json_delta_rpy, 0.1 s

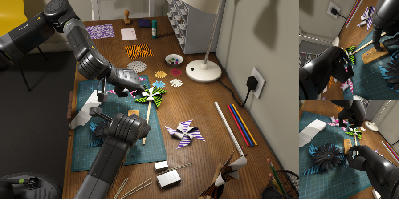R 568 -69 772, -20 17 -97, 62 78 1, 0, tips 33 78 94, 28 109 122, 5 40 64, -10 37 59, -22 38 55. L 603 89 817, 4 35 -94, -100 5 -3, 5, tips 18 -32 106, 18 -62 108, 6 -44 74, -10 -41 65, -22 -39 60. Camera 519 -628 1454, 16 72 -68, 98 -22 0

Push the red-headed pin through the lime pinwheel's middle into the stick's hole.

{"right": {"position": {"x": -0.1, "y": -2.4, "z": -0.1}, "rotation": {"roll": 0.0, "pitch": -0.1, "yaw": -0.6}}, "left": {"position": {"x": -1.7, "y": 2.3, "z": 2.5}, "rotation": {"roll": -2.1, "pitch": -0.1, "yaw": 3.0}, "thumb": {"thumb_x": 0.0, "thumb_y": -0.2, "thumb_z": 1.0}}}
